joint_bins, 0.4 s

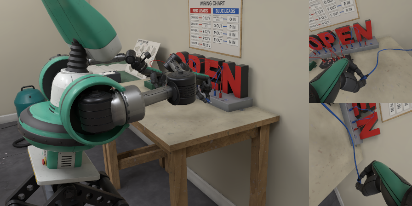R joints 103 -3 -87 68 42 -90 39, 626 70 143, 18 -50 -84, 95 33 0, 0, tips 15 37 124, 16 59 125, 7 45 63, -10 43 56, -22 42 51. L joints 121 87 -105 114 78 -53 56, 543 332 140, 11 -36 -93, -96 -28 0, 0, tips 17 -36 125, 17 -57 125, 7 -45 62, -10 -43 56, -22 -41 51. Torso joints 178. Base. Camera -147 -1044 578, 41 86 -31, 89 -44 -6

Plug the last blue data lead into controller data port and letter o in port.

163 116 130 112 154 112 118 0 128 128 128 128 128 128 128 128 128 128 128 128 128 128 128 103 119 107 120 117 182 134 1 128 128 128 128 128 128 128 128 128 128 128 128 128 128 128 127 128 128 128
